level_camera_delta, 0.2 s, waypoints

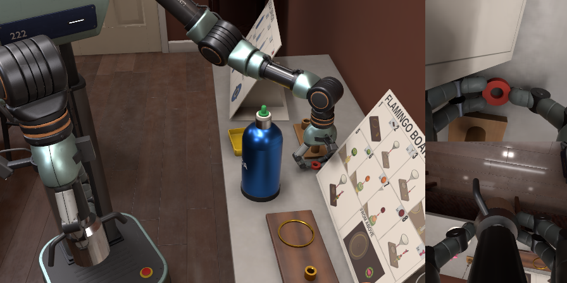R -200 470 448, 10 99 -12, -24 14 96, 45, tips 0 -32 145, 12 31 146, -12 30 146. L 264 811 977, 0 100 0, -98 0 -19, 22, tips 0 21 129, 12 -17 130, -12 -17 130. Base. Camera 815, -2 59 81, 100 3 0

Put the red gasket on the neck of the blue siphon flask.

R499499500500500500486t500525493i500477493m500481495 L500482501500500499486t500493497i500507497m500506497 B500500500
